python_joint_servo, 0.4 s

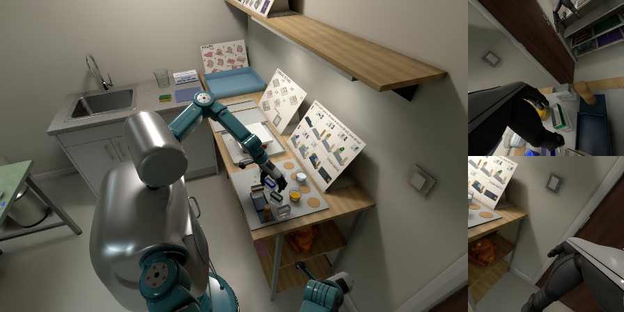R joints 104 73 -109 114 69 -43 55, 494 -292 1027, 0 28 -96, 100 2 0, 71, tips 15 -12 123, 16 105 124, 6 43 74. L joints 115 46 -123 113 77 -34 29, 481 142 1019, 0 1 -100, -70 71 0, 63, tips 15 -8 125, 21 -86 125, 4 -86 125. Torso joints 354. Base. Camera 183 -503 1832, 16 73 -66, 96 -26 -6
right.servo_j([1.823, 1.276, -1.908, 1.998, 1.212, -0.743, 0.954])
right.gripper.move(0.071)
right.move_thumb(0.015, -0.012, 0.123)
right.move_index(0.016, 0.105, 0.124)
right.move_middle(0.006, 0.043, 0.074)
left.servo_j([2.007, 0.806, -2.141, 1.978, 1.346, -0.596, 0.504])
left.gripper.move(0.063)
left.move_thumb(0.015, -0.008, 0.125)
left.move_index(0.021, -0.086, 0.125)
left.move_middle(0.004, -0.086, 0.125)
torso.move(0.354)
base.move(0.000, 0.000, 0.000)

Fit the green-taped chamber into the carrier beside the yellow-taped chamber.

left.servo_j([1.914, 0.749, -2.048, 1.794, 1.759, -0.591, -0.114])
left.move_middle(0.004, -0.085, 0.125)
